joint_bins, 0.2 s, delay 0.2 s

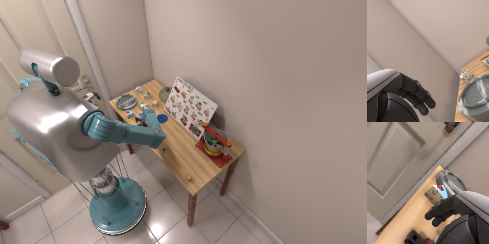R joints 43 23 -73 77 68 -40 -32, 425 -28 58, 0 3 -100, 30 95 3, 88, tips 15 -5 124, 24 98 125, 6 98 125. L joints -32 15 7 126 -6 -29 25, 361 329 160, 48 7 -88, -87 -13 -48, 41, tips 15 -19 125, 24 -75 125, 7 -75 126. Torso joints 452. Base. Camera -248 -805 1211, 56 35 -75, 53 -85 0

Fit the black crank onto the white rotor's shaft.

128 128 128 127 129 128 127 233 128 128 128 128 128 128 128 128 128 128 128 128 128 128 128 128 109 128 128 128 128 128 128 128 128 128 128 128 128 128
